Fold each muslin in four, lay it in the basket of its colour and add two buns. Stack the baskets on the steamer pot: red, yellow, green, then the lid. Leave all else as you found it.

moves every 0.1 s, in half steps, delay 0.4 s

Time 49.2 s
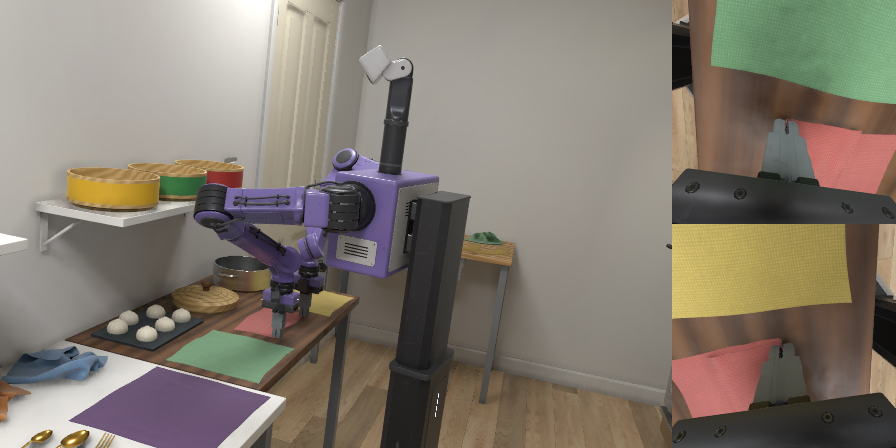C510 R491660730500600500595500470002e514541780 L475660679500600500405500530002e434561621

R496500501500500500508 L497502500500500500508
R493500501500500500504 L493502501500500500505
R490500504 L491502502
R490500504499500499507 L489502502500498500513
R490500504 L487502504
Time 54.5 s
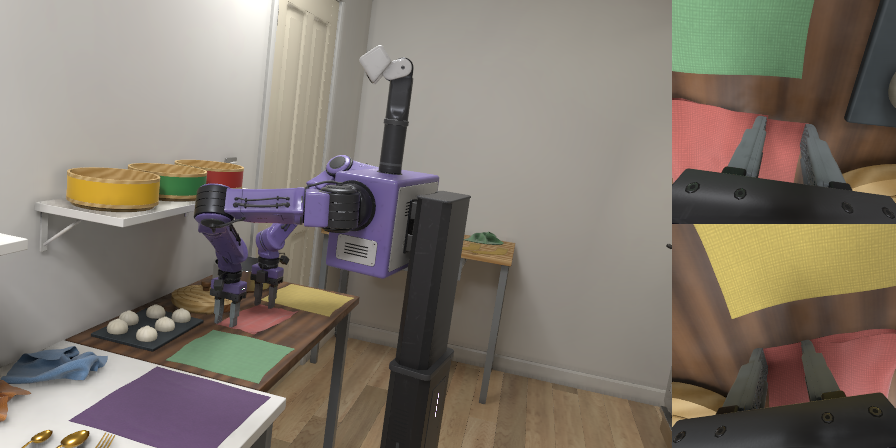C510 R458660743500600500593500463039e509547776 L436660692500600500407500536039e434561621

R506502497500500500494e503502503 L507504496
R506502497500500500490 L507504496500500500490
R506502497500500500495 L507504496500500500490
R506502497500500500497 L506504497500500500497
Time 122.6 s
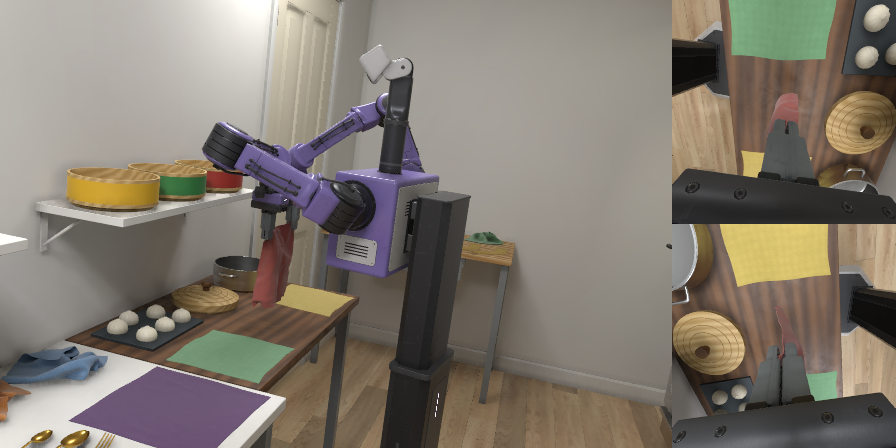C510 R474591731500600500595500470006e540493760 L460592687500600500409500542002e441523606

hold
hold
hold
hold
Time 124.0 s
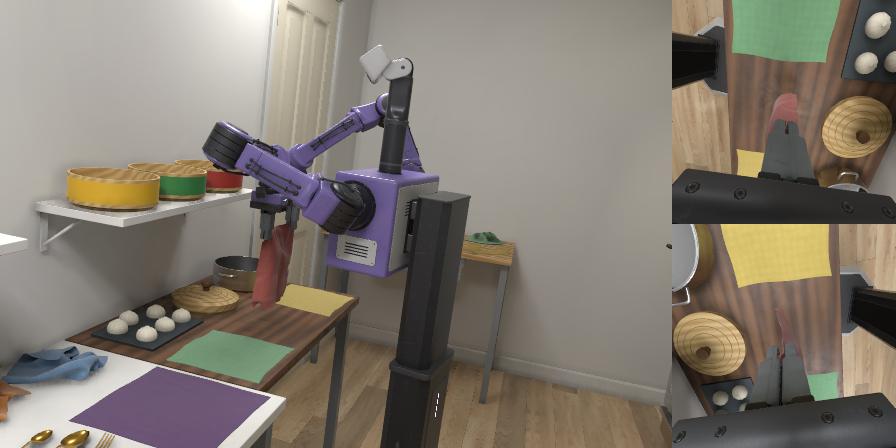C510 R474592732500600500595500470006e539493760 L459592686500600500407500538002e441523606

R486506515 L480506496499494501500
R494504511 L489502497
R498500507500500500490
R500500500500500500500
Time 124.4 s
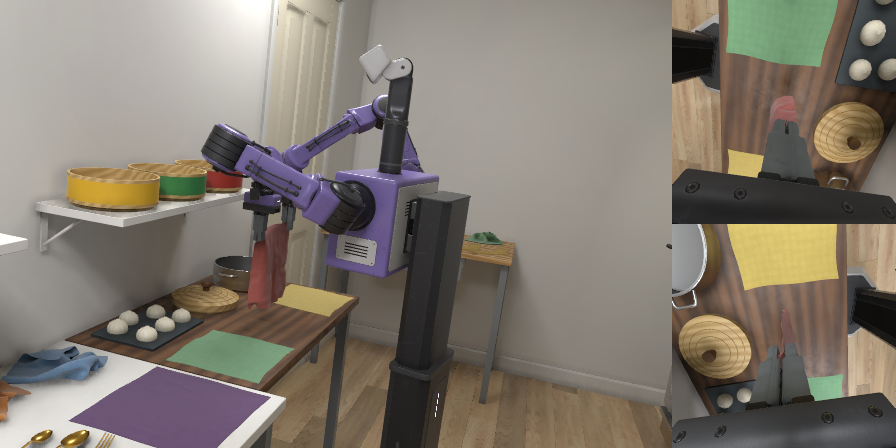C510 R470593736500600500595500470006e537495762 L454593686500600500406500533002e440525604

hold
R500500500
hold
hold
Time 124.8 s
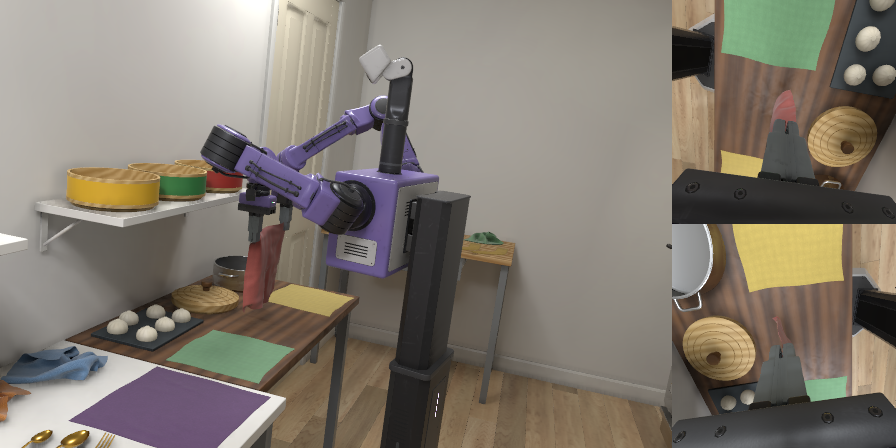C510 R468594738500600500595500470002e536496762 L451594685500600500405500530002e440525603

hold
hold
hold
hold
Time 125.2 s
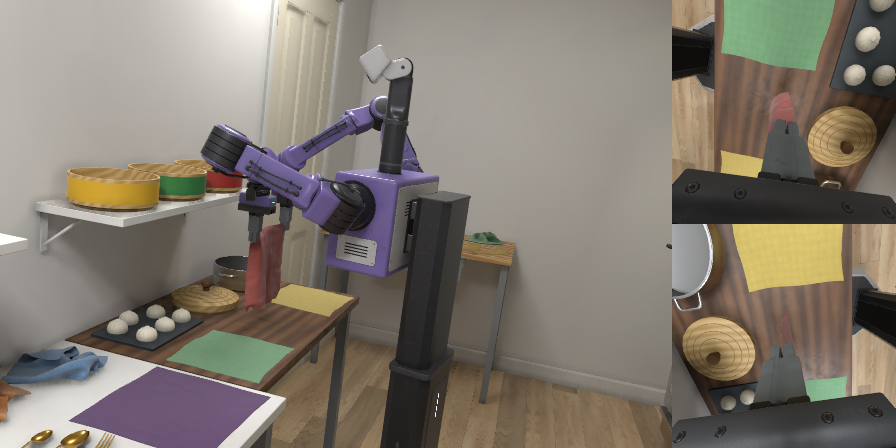C510 R468594738500600500595500470002e536496762 L451594685500600500405500530002e440525603

hold
hold
hold
hold
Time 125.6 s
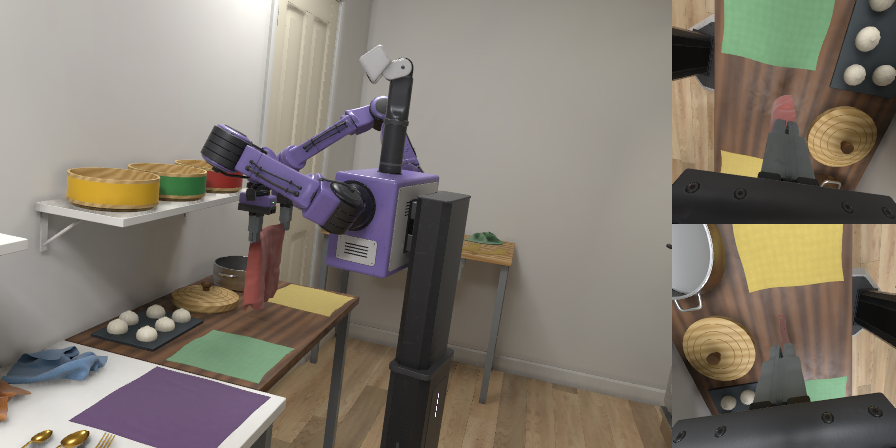C510 R468594738500600500595500470002e536496762 L451594685500600500405500530002e440525603

L500500500501488499500e499504499
L499500501501476499500
L500500503500458500500
L500500503500446500500
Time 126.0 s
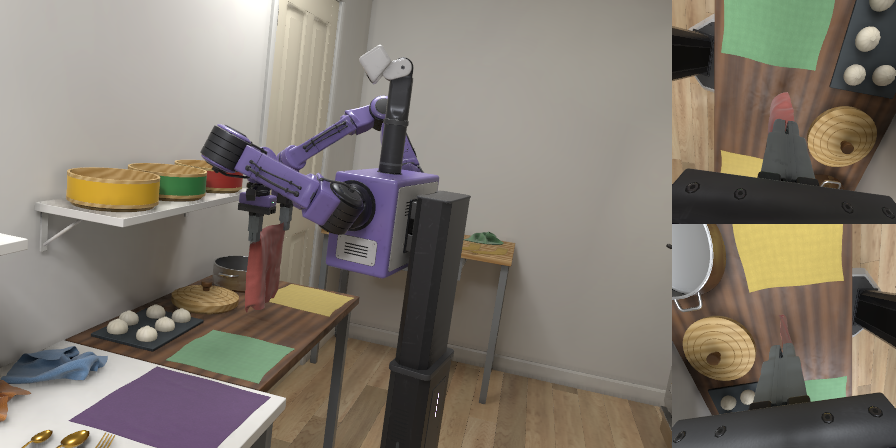C510 R468594738500600500595500470002e536496762 L451594685500600500405500530002e440525603

L501500504500438500500e510480508
L500500506500434500500
L500500506500434500500
L498498504500434500500e510478508
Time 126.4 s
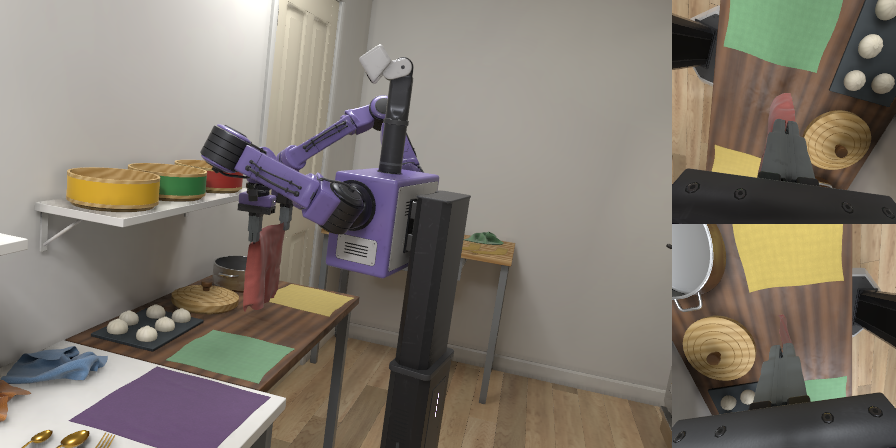C510 R468594738500600500595500470002e536496762 L451594685500600500402500519002e441524603

L500498503500436500500
L500500503500436500500
L500500503500436500500
L500500506500434500500e512478511
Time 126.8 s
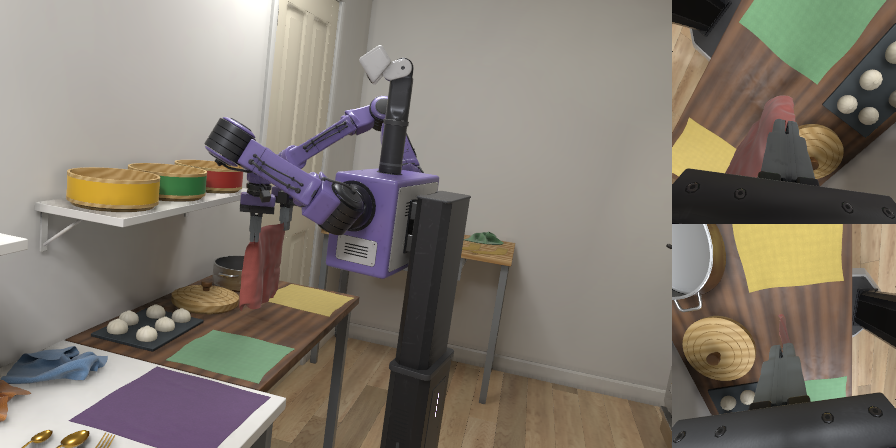C510 R468594738500600500595500470002e536496762 L451594686500600500402500480002e442520605

L500500506500434500500
L498500504500436500500
L499500501500446500500
L499498501500458500500
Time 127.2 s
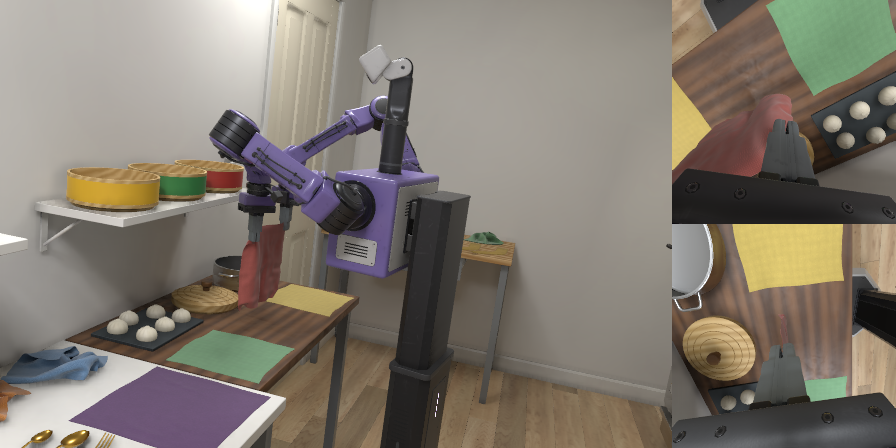C510 R468594738500600500595500470002e536496762 L451594687500600500417500444002e445516607

L500498500500474500500e504494502
hold
hold
hold
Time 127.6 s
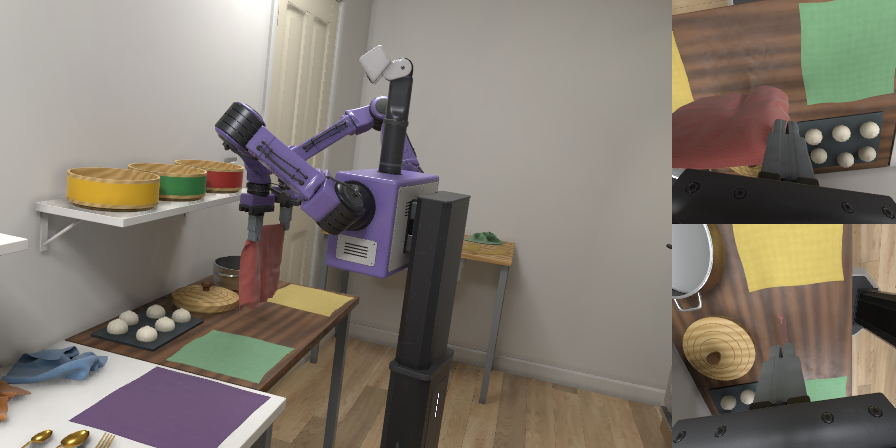C510 R468594738500600500595500470002e536496762 L451594688500600500444500417002e447512609

R501500501
hold
hold
hold
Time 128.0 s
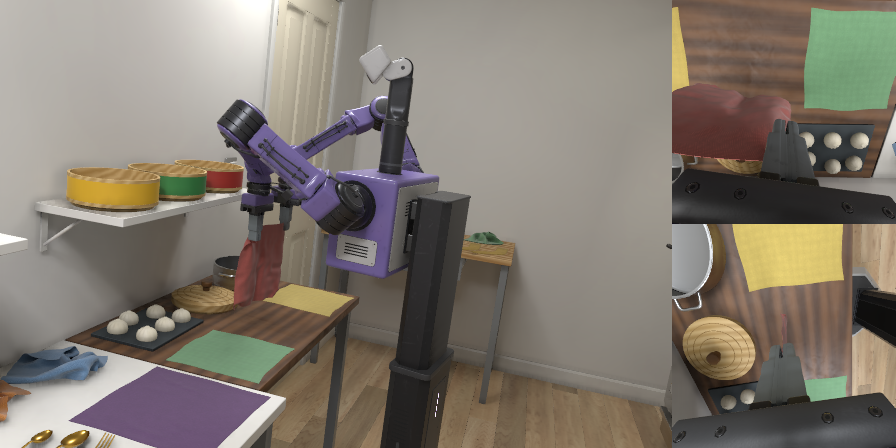C510 R468594738500600500595500470002e536496762 L451594688500600500454500411002e448511609

hold
hold
hold
R501500501e499506511
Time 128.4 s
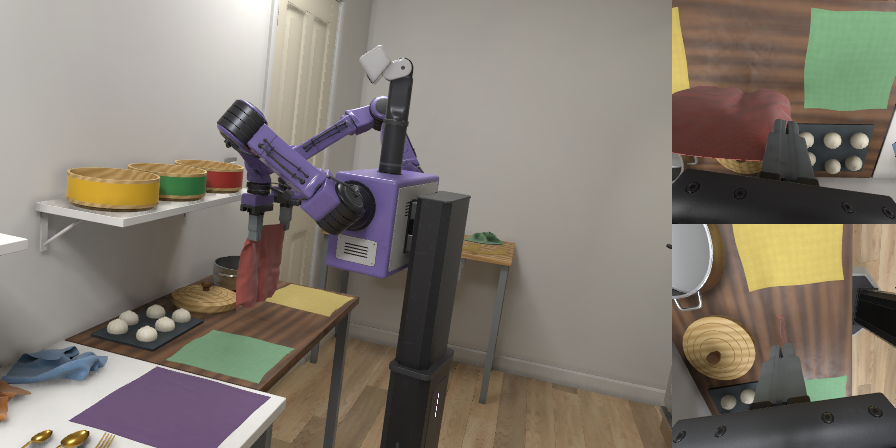C510 R468594738500600500595500470002e536496762 L451594688500600500454500411002e448511609

Re500516524
Re501524537 L499502499
R491502505501500504500 L490502501501502504500
R480502507505500512500e499512517 L480502505504502513500
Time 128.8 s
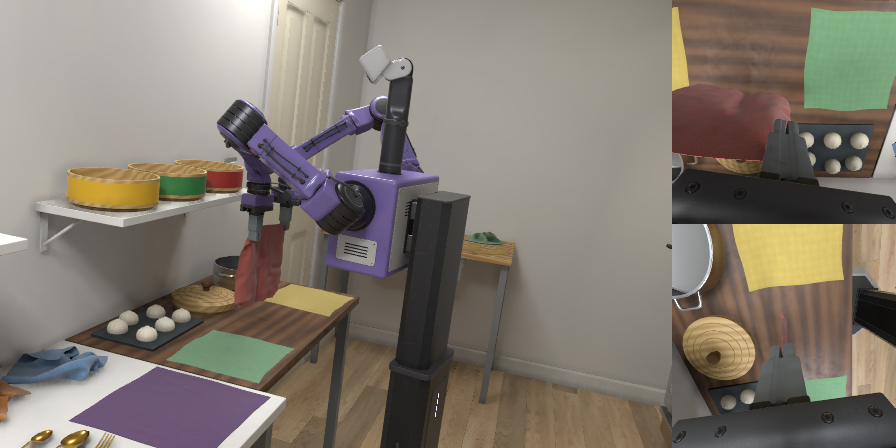C510 R468594738500600500595500470002e536496762 L451594688500600500454500411002e448511609

R463506512509500522500e497504503 L463504507506502522500
R447508516511500530500e496498493 L449506509510500532500
R438510518512500537500 L440510511511500536500
R437512519513500539500 L441512512513500539500
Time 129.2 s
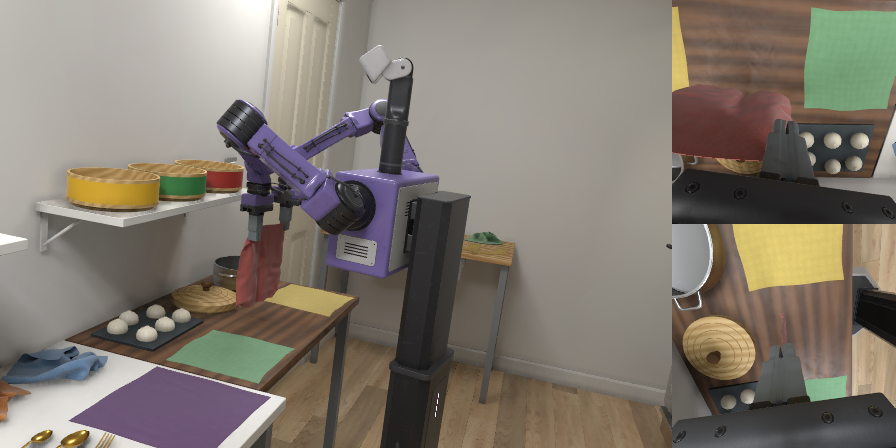C510 R468594738500600500595500470002e536499767 L451594688500600500454500411002e447511609

R457522512510500532500 L460524509510500532500
R484538506 L486538502e495504512
R510550496 L510552493
R524556494 L523556490
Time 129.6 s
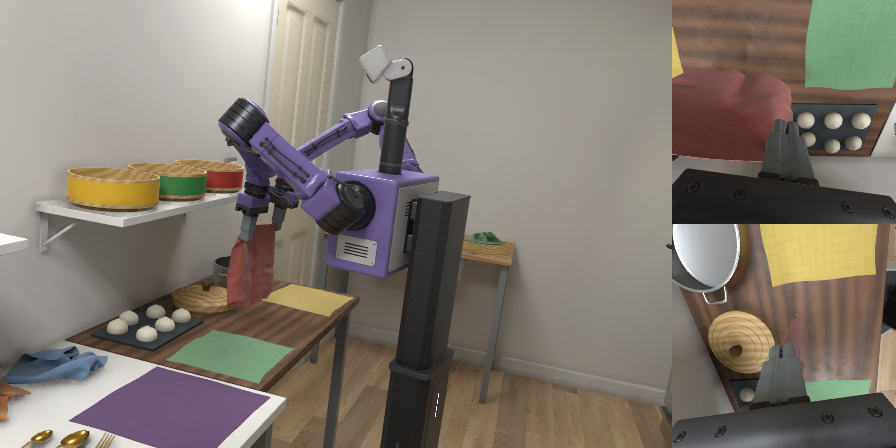C510 R460595740484599505594516470002e535499766 L443595690484599505454497411002e448510609

R534554491 L533554486499502499500
R542552489500500497500 L540550485
R546548488e487498485 L545548484499502496500e490512519
R546548488499500496500e484500485 L545548484e489514521
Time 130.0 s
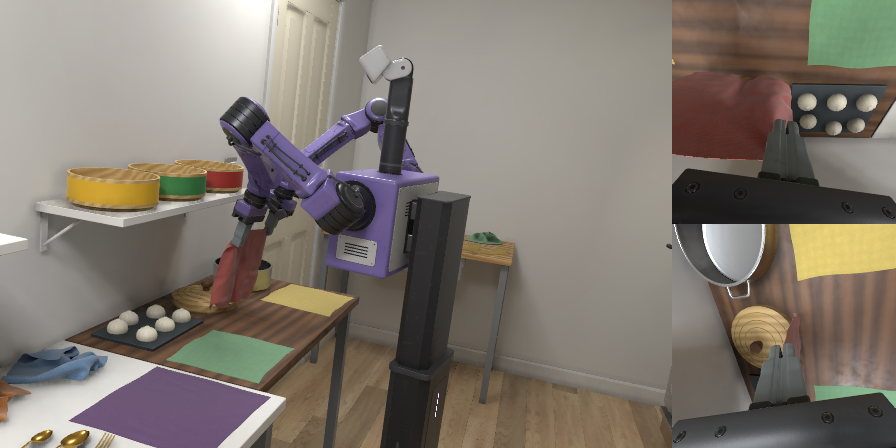C510 R455601741471595509591530471002e532498762 L439601691471595509455495411002e448510612

R546548488e483498481 L543550485499500496500e490514522
R546548488499500496500e480498472 L542550484e492512526
R546548488 L543548485499500496500e493514528
R546548488499500496500 L545548484e491516529
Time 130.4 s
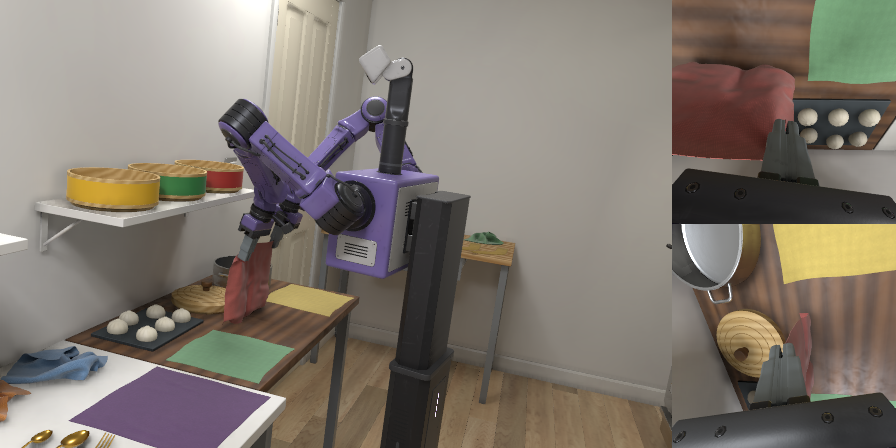C510 R461610739472596509591530471002e530497759 L445610689472596509455495411002e447511615

R546548488 L545548484499500496500
R545548487499500496500 L546548483
R546548488 L545548484499502496500
R546548488500500494500 L545548484
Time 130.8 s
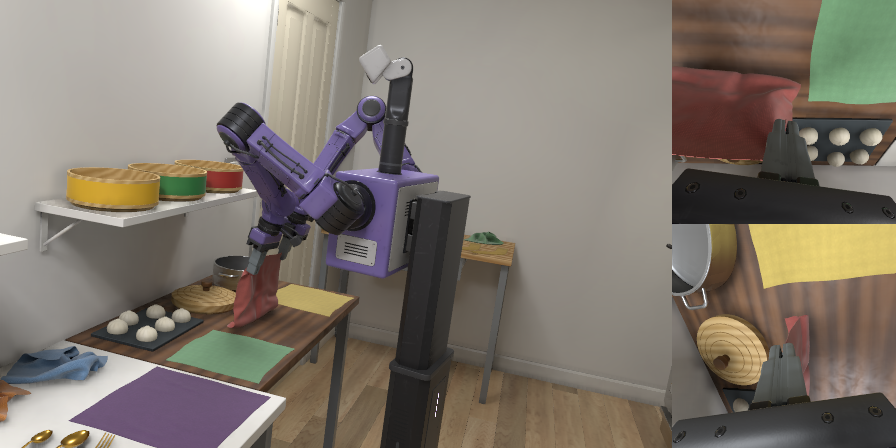C510 R469618736474596508592528471002e526497755 L453618687474596508455495411002e445513620

R547548487 L545548484499502496500
R547548487 L545548484e492530539
R547548487499500499500 L545546484497500497500e492532539
R546548488 L546546485e492538542
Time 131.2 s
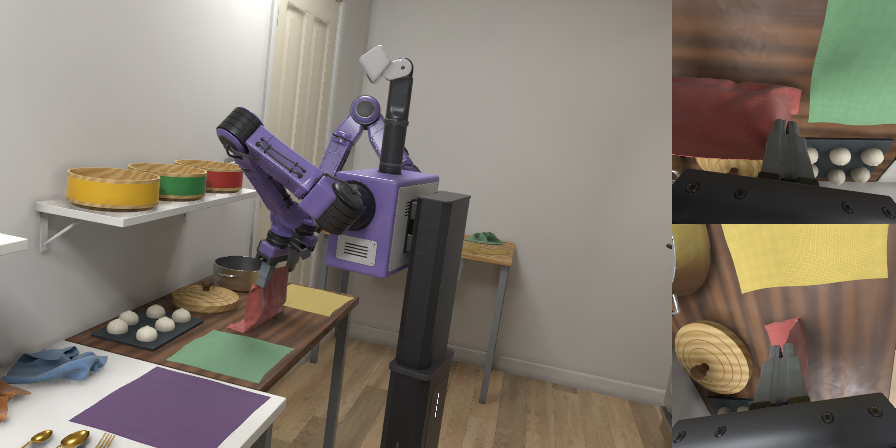C510 R476626734475597507592526471002e521497746 L461626684476597508455496411002e444516626

R545546487499500499500 L545546484499500499500
R545546487 L546546483
R546546485 L546546483500500497500
R546546485499500499500 L546546483
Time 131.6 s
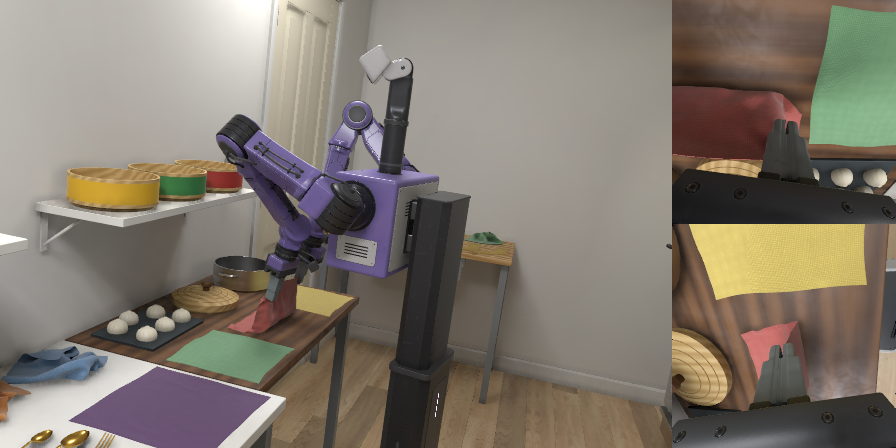C510 R485636731478597507593523471002e515505752 L469636681478597507454496411002e443522635

R546546485 L546548483
R547546487500500497500 L546546483499502499500
R547546487 L548546484
R546546488 L545546484
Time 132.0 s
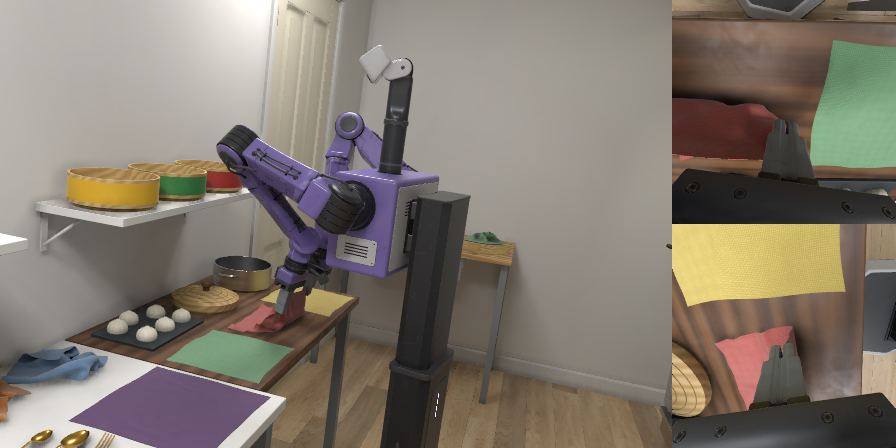C510 R492643729478597507593523471002e511512758 L476643679478597507454496411002e443527641

R540540488499500499500 L540542485500500497500
R534532491 L532532488
R523520496 L522520491
L512510495
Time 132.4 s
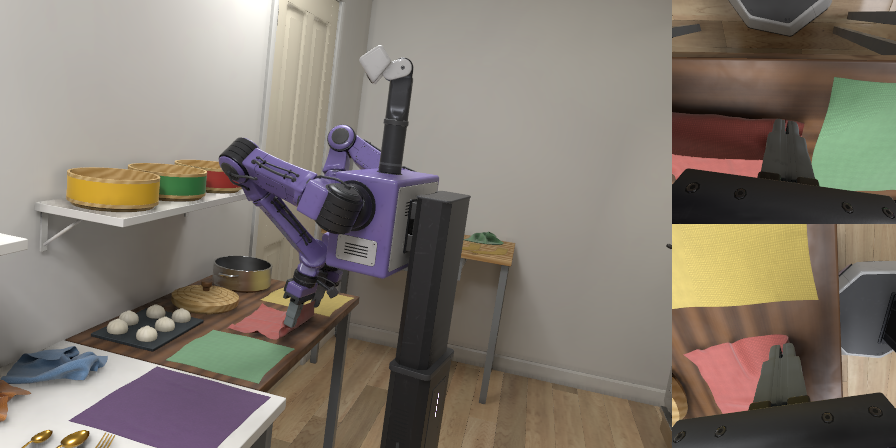C510 R500651727479598507593522470002e507523763 L484651677479598507454496411002e443536649

R506504500
hold
hold
R510500499499500493510 L501498499496504496510
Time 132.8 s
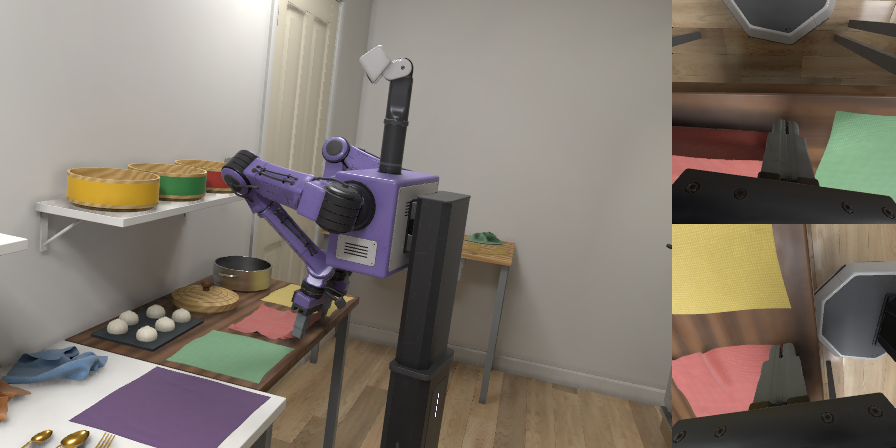C510 R506657725480598506593521470002e504532765 L490657675480598507454497411002e444543654

R519500497497500484533 L503496497495506491529
R529498493494500476500 L506492497494512487500
R530492489490498471507 L506488497492516483505
R526480490493500477500 L504480499492526483500
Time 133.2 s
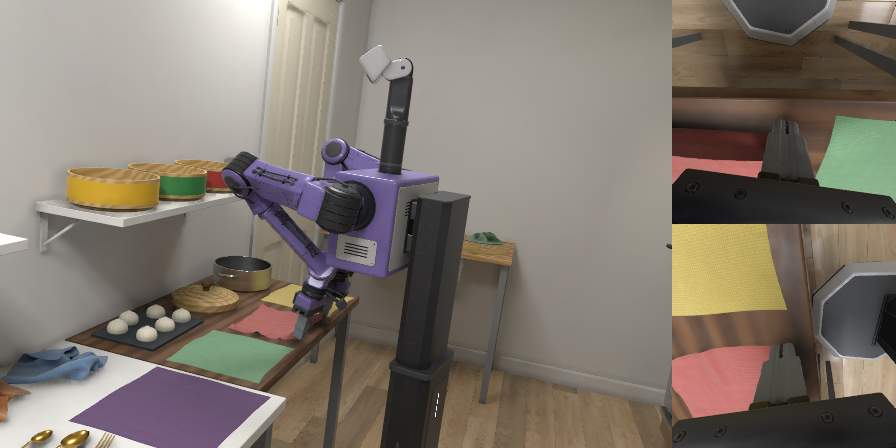C510 R506657725480598506593521470002e504533765 L490657675480598507454497411002e445544655

R516468494495500486503 L500470500492536485505e493464468
R507462496 L497464503494542487500
R501460499499500496503 L494462503493544490503
R496464501499500496500 L487466504495544491500
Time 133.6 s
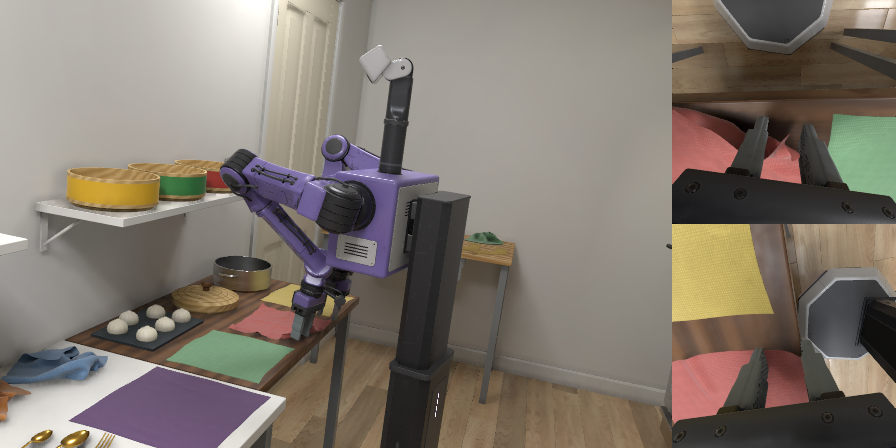C510 R510657724492600503595509470038e504529762 L491656674487599504449497414036e443541652

R487470504 L483472502496544493500
R476478506 L477480504497546494500
R464486508499500499500e503464452 L471486504497546497500
R458492511e498468440 L466490507497546500500
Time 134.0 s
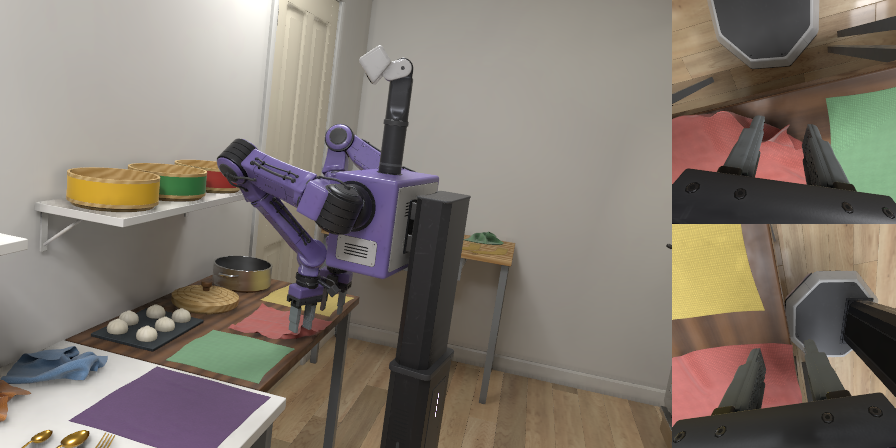C510 R512651723498600501595502470044e506520758 L490651675496600502431499428044e442534646

R454494512e495474435 L463494507499546501500
R453494513e496480445 L461496508500546500500
R451494512e498486459 L463496507500546500500
R451496512 L460496506500546500500
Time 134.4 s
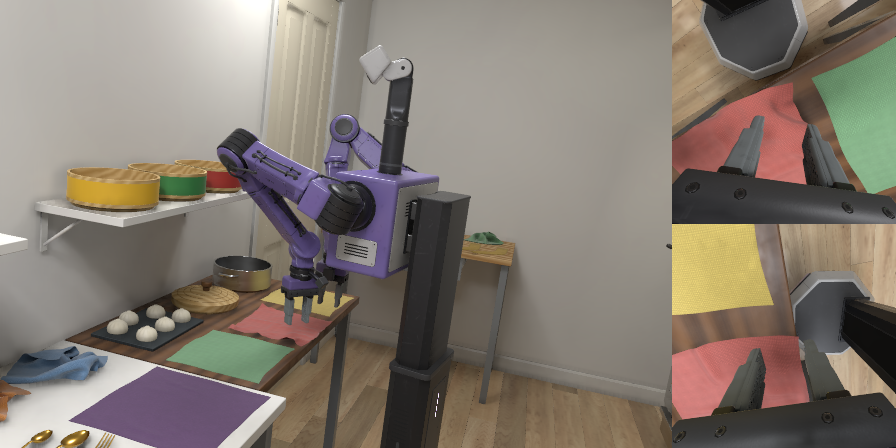C510 R509646724500600500595500470044e508512751 L487646675500600500414501450044e443528642

R450496510 L461496508500546500500
R451496512 L461496508500546500500e492502473
R451496514 L461494508500546500500e492504473
R453496513 L461496508500546500500e492504473
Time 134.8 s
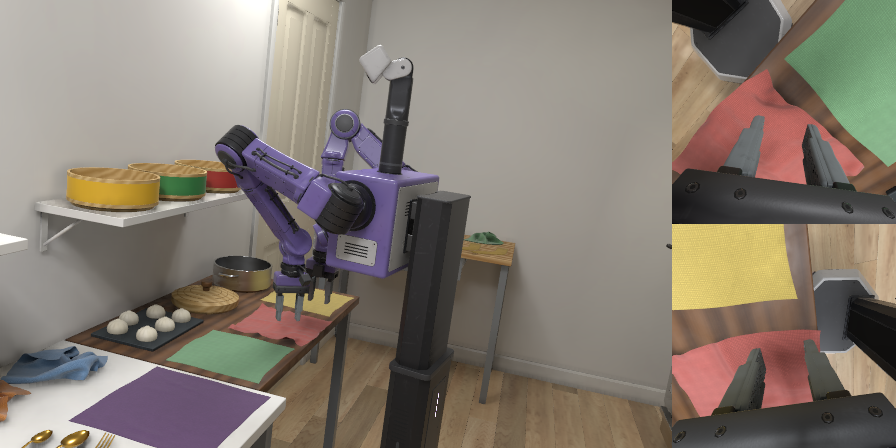C510 R500645726500600500595500470044e507508741 L480645676500600500403500475044e442526638

R454494512 L463496507500544500500e493504477
R460496509 L469496504501538501500e494504478
R470496508 L476496503500530500500
R483498505
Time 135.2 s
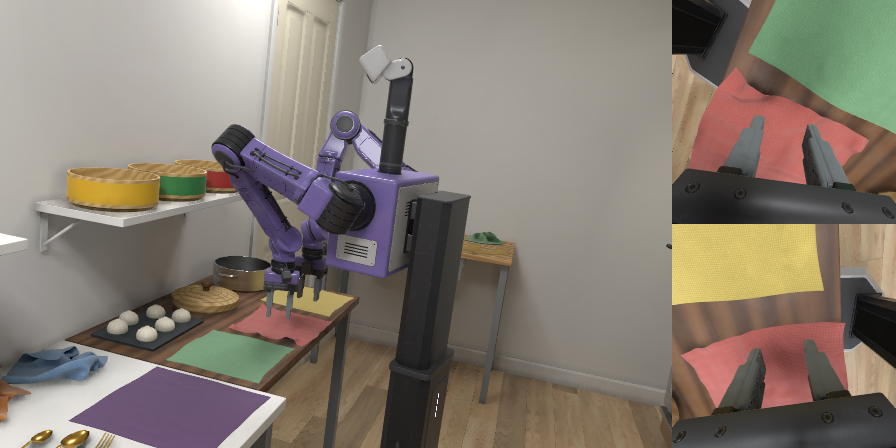C510 R492645728500600500595500470044e508510749 L474645678501600500400501503044e441526633

L494500503499508501500
R497500500 L500500500
hold
hold
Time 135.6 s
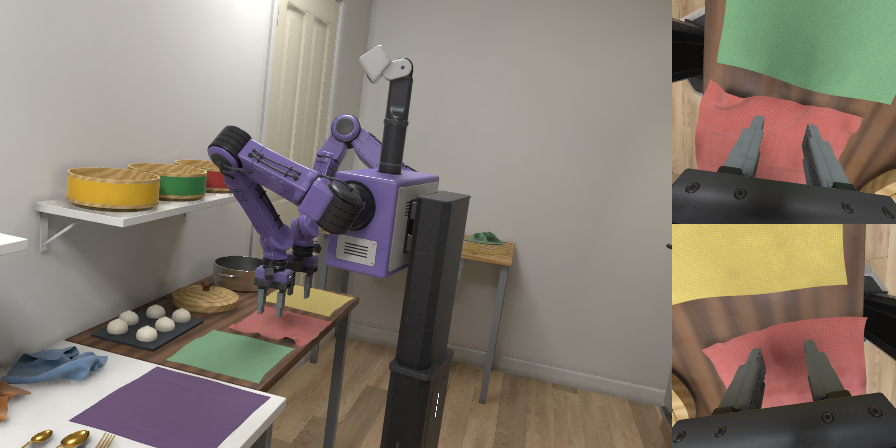C510 R484644730500600500595500470044e509513756 L468644678500600500404500527044e439527629

R503526500500500500497 L503526497501500499497
R504552502500500500496 L506552495501500499496
R506570500 L509570492
R501568501 L507566493501498501500e490552525
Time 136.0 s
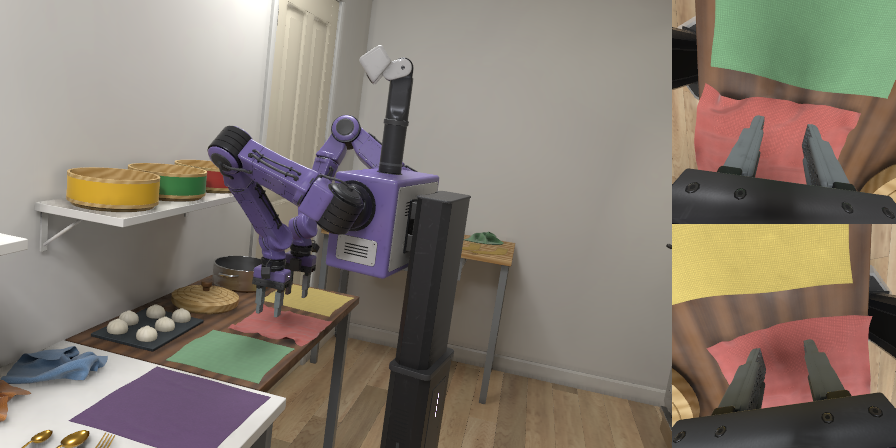C510 R483644730500600500595500470044e509514756 L467644679500600499405500530044e439527629

R503552500 L504550496
R503534500 L503534497
R501522501 L501524499
R500518500 L503520500
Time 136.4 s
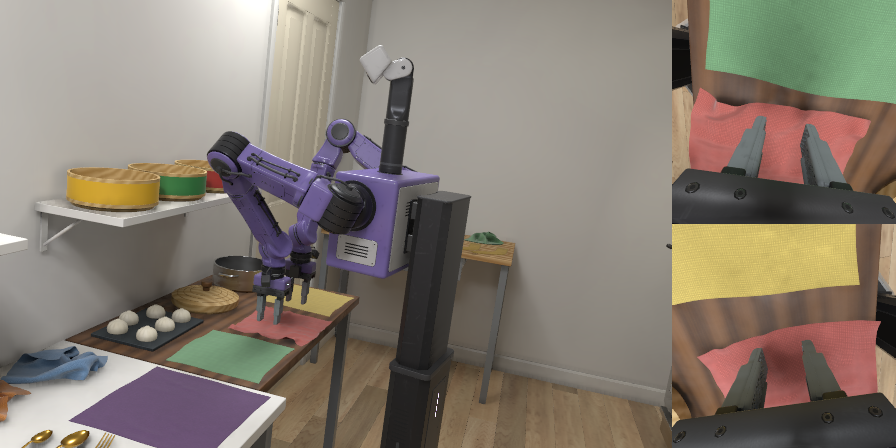C510 R484651730500600500595500470040e504518753 L468651678500600500405500530040e438532632

R500514500
L500506500
hold
hold
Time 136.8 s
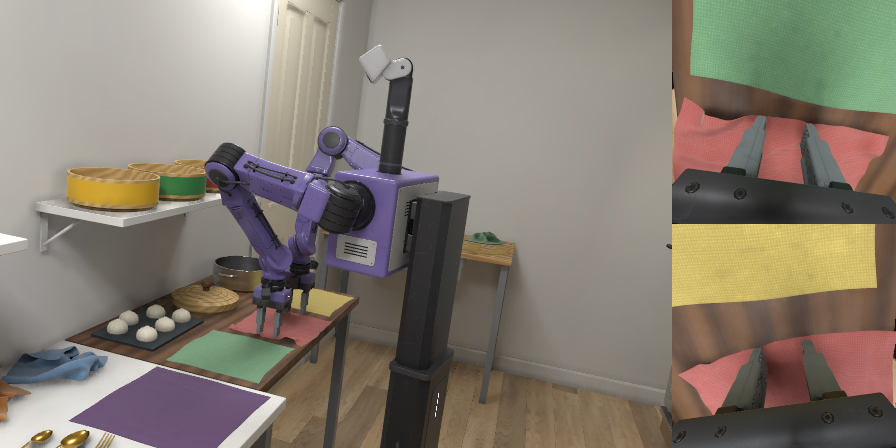C510 R484659730500600500595500470040e500523748 L468658677500600500404500529040e437538635

hold
hold
R500502500500500500490 L500502500500500500490
R500502500500500500490 L500502500500500500490
